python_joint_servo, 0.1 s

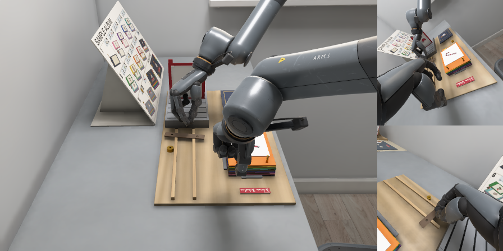R joints 78 47 -105 87 67 -14 61, 655 -46 63, -12 32 -94, 93 37 0, 0, tips 17 42 123, 24 53 125, 6 51 124, -14 43 57. L joints 79 79 -96 110 121 -34 -47, 529 200 106, 0 0 -100, -30 96 0, 11, tips 17 -27 108, 26 -65 109, 6 -44 75, -13 -40 66. Torso joints 670. Base. Camera 551 816 582, 10 -84 -53, -99 -11 -1
right.servo_j([1.366, 0.823, -1.828, 1.511, 1.173, -0.252, 1.064])
right.gripper.move(0.000)
right.move_thumb(0.017, 0.042, 0.123)
right.move_index(0.024, 0.053, 0.125)
right.move_middle(0.006, 0.051, 0.124)
right.move_ring(-0.014, 0.043, 0.057)
left.servo_j([1.374, 1.371, -1.679, 1.918, 2.114, -0.589, -0.825])
left.gripper.move(0.011)
left.move_thumb(0.017, -0.027, 0.108)
left.move_index(0.026, -0.065, 0.109)
left.move_middle(0.006, -0.044, 0.075)
left.move_ring(-0.013, -0.040, 0.066)
torso.move(0.670)
base.move(0.000, 0.000, 0.000)

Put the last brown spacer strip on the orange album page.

right.move_thumb(0.017, 0.045, 0.122)
right.move_index(0.024, 0.051, 0.124)
right.move_ring(-0.014, 0.041, 0.061)
left.gripper.move(0.012)
left.move_middle(0.006, -0.044, 0.074)
